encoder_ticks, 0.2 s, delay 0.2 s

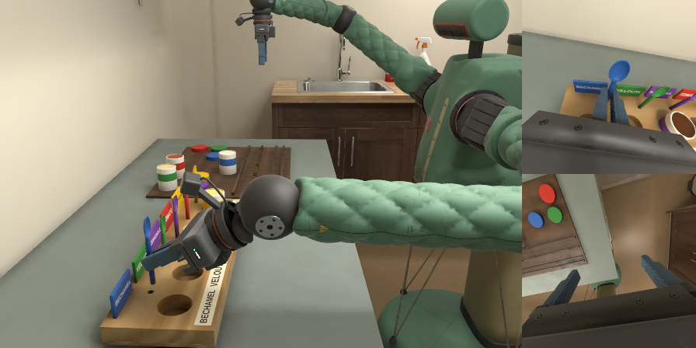R joints 133 46 -109 102 -60 97 -127, 703 -230 294, 0 0 -100, 0 -100 0, 110. L joints 110 89 -107 88 105 -33 -17, 803 807 89, 87 -12 -49, -14 -99 0, 7. Torso joints 476. Base. Camera 595 1368 429, 7 -94 -34, -100 -7 -1
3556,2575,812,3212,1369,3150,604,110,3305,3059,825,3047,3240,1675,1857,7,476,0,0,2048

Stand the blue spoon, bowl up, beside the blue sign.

3556,2575,812,3212,1369,3150,604,110,3292,3056,821,3036,3266,1700,1828,0,476,0,0,2048
